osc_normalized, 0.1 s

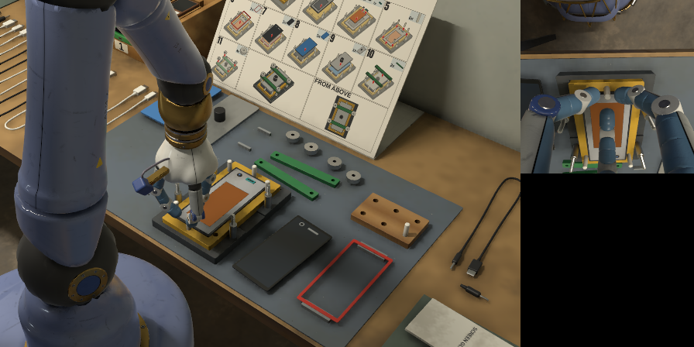R 329 74 63, 0 3 -100, 49 87 3, 19, tips 0 -18 146, 15 9 146, -15 9 147. Base. Camera -268 -530 865, 60 47 -65, 63 -78 2

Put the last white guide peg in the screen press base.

[-0.001, 0.001, 0.004, 0.000, 0.000, 0.000, 0.73, 0.000, 0.000, 0.000, 0.000, 0.000, 0.000, 0.000, 0.000, 0.000, 0.000, 0.000, 0.000]
